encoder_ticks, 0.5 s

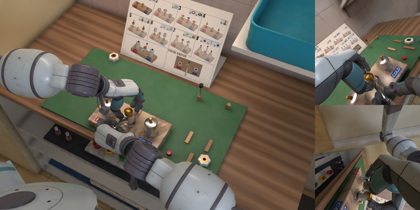R joints 117 23 -86 129 47 -36 -14, 513 274 109, 55 53 -65, -55 81 20, 7, tips 23 46 152, 29 76 156, 6 70 153. L joints 118 82 -74 139 65 -75 57, 590 308 110, 1 0 -100, -100 4 -1, 39, tips 22 -27 154, 33 -87 155, 9 -86 154. Torso joints 275. Base. Camera 237 -276 1043, 38 46 -80, 76 -65 -1
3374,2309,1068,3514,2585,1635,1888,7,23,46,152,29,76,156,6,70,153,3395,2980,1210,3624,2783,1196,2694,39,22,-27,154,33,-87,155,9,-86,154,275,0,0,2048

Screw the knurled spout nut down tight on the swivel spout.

3376,2312,1068,3519,2591,1638,1887,0,27,66,145,29,60,150,6,66,151,3394,2945,1216,3643,2730,1085,2851,35,21,-31,153,34,-86,155,9,-86,154,275,0,0,2048
